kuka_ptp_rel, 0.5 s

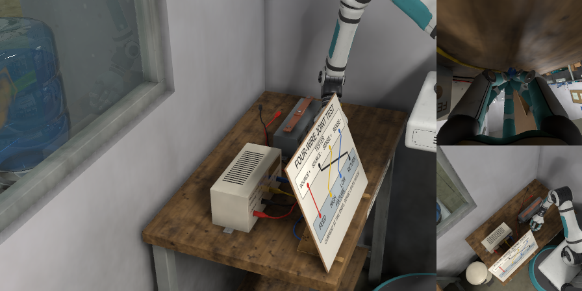R joints 26 55 110 -140 -57 -15, 416 -21 34, -21 69 -69, -62 45 64, 3, tips 0 -11 146, 16 1 147, 6 7 144, -6 7 145, -9 -4 145. Torso joints 756. Base. Camera -12 1611 1069, 38 -77 -51, -91 -42 -5

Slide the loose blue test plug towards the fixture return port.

PTP_REL {A1 6.42, A2 0.77, A3 -1.23, A4 -0.33, A5 -1.07, A6 1.21}
GRIP(0.0)
